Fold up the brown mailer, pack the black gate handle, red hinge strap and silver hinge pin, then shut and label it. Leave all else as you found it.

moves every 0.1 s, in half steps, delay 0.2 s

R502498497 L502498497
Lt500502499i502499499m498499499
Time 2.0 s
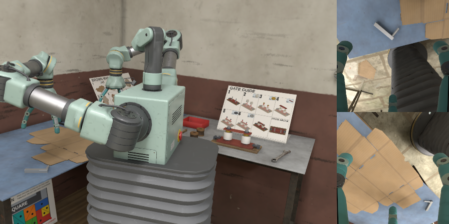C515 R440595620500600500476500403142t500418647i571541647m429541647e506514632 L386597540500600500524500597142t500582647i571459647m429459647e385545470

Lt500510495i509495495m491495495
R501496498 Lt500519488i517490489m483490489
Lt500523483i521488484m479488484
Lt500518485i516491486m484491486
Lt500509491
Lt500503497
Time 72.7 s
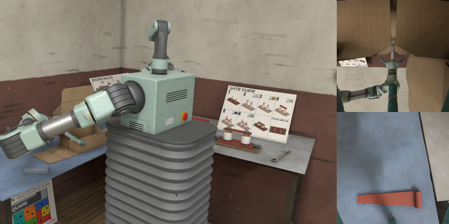C515 R458634703533581549548530418142t500391627i595555629m407554631e495549694 L393625610552541575417546532142t500594638i580454640m455474652e377601497

R509546505464500523500m494502495 Lt495480508
R515560513451500532500m493503494 Lt495480508
R517562514449500535500m491504491 Lt495480508
R511550509457500531500m490506490 Lt495480508
R504530500468500523500m490506489 Lt495480508
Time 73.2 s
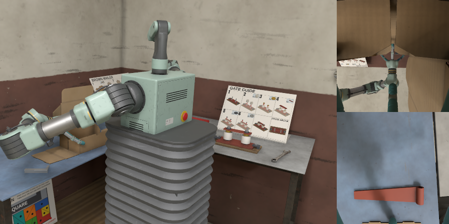C515 R458641703519594528544517412142t500391627i596555629m410552634e508555697 L393625610552541575417546532142t500594639i580454639m455474652e377601497

R497502489m490506489 Lt495480508
R493480480m489507488 Lt495481508
R489460471m488508487 Lt495481508
R486448464m486509485 Lt495481508
R482440459m484510482 Lt495481508
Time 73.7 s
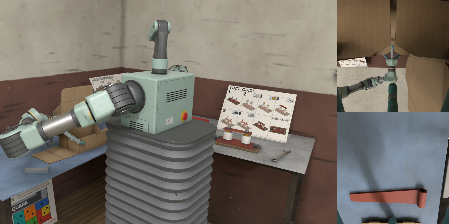C515 R459645703507599510542506410142t500391627i596555629m410551634e521562699 L392625610551542575417546532142t500594639i581454639m455474652e377601497

R479444456m483511479 Lt495481508
R484460463m481512477 Lt495481508i481524510
Rm486509480 Lt495481508
Rm493504488 Lt495481508
Rm497502493 Lt495481508
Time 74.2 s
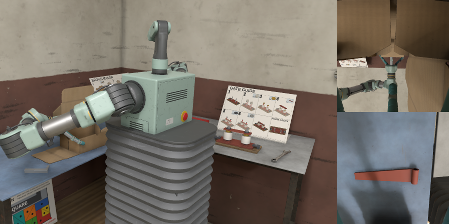C515 R456635697506599510543506410142t500391627i596555629m398559622e519557699 L393625610552541575417546532142t500593639i581454639m455474652e377601497

R502496497m499501495 Lt495481508
Rm501500497 Lt495481508i481525510
Rm501499497 Lt495481508
R498490492t500501500i499499500m504497503 Lt495481508
R489474475t500507505i491494508m513492512e480482498 Lt495481508i480525510
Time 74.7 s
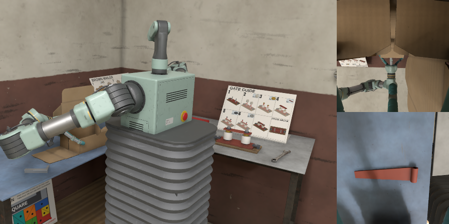C515 R455634696507599510543506410142t500391627i596555629m399559622e519556699 L393625610552541575417546532142t500593639i581454639m455474652e377601497

R480456458502500501500t500514509i481489514m521488517 Lt495482508
R473446443t500524513i467481518m534480519 Lt495482507
R470444436502500501500t500523511i467481514m533481514 Lt495482507
R470446432501500503500t500494498i510506492m489506491 Lt495482507
R468450431501500503500t500489497i518511490m478513487 Lt495482507
